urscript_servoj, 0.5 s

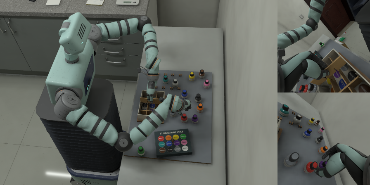R joints 63 31 -37 82 80 -85 26, 601 -58 98, 0 0 -100, 70 71 0, 19, tips 13 17 104, 13 61 105, 5 36 61. L joints 80 51 -74 113 105 -52 0, 415 3 103, -1 -7 -100, -4 100 -7, 0, tips 11 -33 104, 17 -44 105, 4 -46 105. Torso joints 229. Base. Camera 623 -1014 1482, -16 60 -78, 99 15 -9
servoj([1.1063, 0.5342, -0.6389, 1.4360, 1.4018, -1.4768, 0.4581]) # right
rq_move(196) # right
set_thumb([0.013, 0.017, 0.104]) # right
set_index([0.013, 0.061, 0.105]) # right
set_middle([0.005, 0.036, 0.061]) # right
servoj([1.4011, 0.8888, -1.2889, 1.9658, 1.8388, -0.9022, -0.0006]) # left
rq_move(255) # left
set_thumb([0.011, -0.033, 0.104]) # left
set_index([0.017, -0.044, 0.105]) # left
set_middle([0.004, -0.046, 0.105]) # left
set_torso([0.229])
set_base([0.000, 0.000, 0.0000])

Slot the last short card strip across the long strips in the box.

servoj([1.0833, 0.5205, -0.6457, 1.4171, 1.3711, -1.4406, 0.4289]) # right
rq_move(194) # right
set_thumb([0.013, 0.017, 0.105]) # right
set_index([0.013, 0.062, 0.106]) # right
set_middle([0.004, 0.037, 0.062]) # right
servoj([1.4002, 0.8885, -1.2891, 1.9654, 1.8369, -0.9017, -0.0009]) # left
rq_move(253) # left
set_thumb([0.013, -0.044, 0.100]) # left
set_index([0.017, -0.036, 0.102]) # left
set_middle([0.003, -0.042, 0.103]) # left
set_base([0.000, 0.000, 0.0001])
